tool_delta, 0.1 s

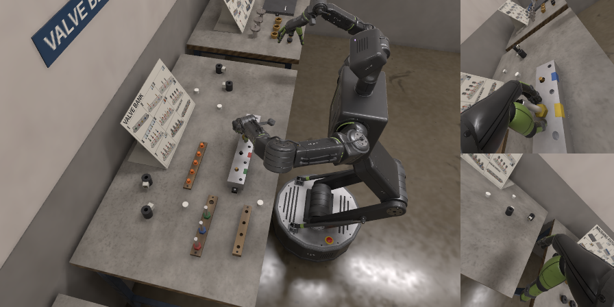R 304 994 1476, 1 100 0, -97 1 24, 96, tips 15 -12 123, 23 106 124, 6 106 125, -10 40 66, -21 39 60. L 59 1147 975, -1 100 0, 16 0 -99, 37, tips 14 -21 124, 24 -73 125, 7 -73 125, -10 -40 66, -21 -39 59. Base. Camera 1212, 0 80 61, 100 1 0

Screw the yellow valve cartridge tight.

R500500500t500500500i499500500m499500500r500500500l500500500 L500500500500500481501t500500500i500500500m500500500r500500499l500500500 B500500500
